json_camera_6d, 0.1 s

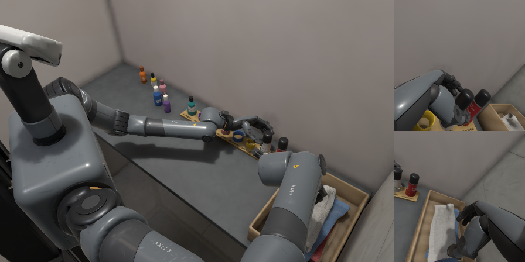R 276 181 818, 4 71 71, 93 -28 22, 58, tips 17 9 124, 27 84 125, 6 84 125, -16 84 121. L 258 23 1121, 68 70 -22, -70 54 -46, 48, tips 17 -15 124, 26 -79 125, 6 -79 125, -15 -78 121. Base. Camera 933, -4 -69 -72
{"right": {"position": [0.276, 0.181, 0.818], "rotation": [-0.354, -0.650, 0.672, 0.934, -0.279, 0.223], "gripper": 0.058, "thumb": [0.017, 0.009, 0.124], "index": [0.027, 0.084, 0.125], "middle": [0.006, 0.084, 0.125], "ring": [-0.016, 0.084, 0.121]}, "left": {"position": [0.258, 0.023, 1.121], "rotation": [0.206, -0.467, -0.860, -0.702, 0.542, -0.462], "gripper": 0.048, "thumb": [0.017, -0.015, 0.124], "index": [0.026, -0.079, 0.125], "middle": [0.006, -0.079, 0.125], "ring": [-0.015, -0.078, 0.121]}, "base": [0.000, 0.000, 0.000]}

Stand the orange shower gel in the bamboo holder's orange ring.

{"right": {"position": [0.276, 0.181, 0.818], "rotation": [-0.354, -0.650, 0.672, 0.934, -0.279, 0.223], "gripper": 0.058, "thumb": [0.017, 0.010, 0.124], "index": [0.027, 0.083, 0.125], "middle": [0.006, 0.084, 0.125], "ring": [-0.016, 0.084, 0.121]}, "left": {"position": [0.258, 0.022, 1.121], "rotation": [0.206, -0.467, -0.860, -0.702, 0.542, -0.462], "gripper": 0.048, "thumb": [0.017, -0.014, 0.124], "index": [0.026, -0.079, 0.125], "middle": [0.006, -0.080, 0.125], "ring": [-0.015, -0.079, 0.121]}, "base": [0.000, 0.000, 0.000]}
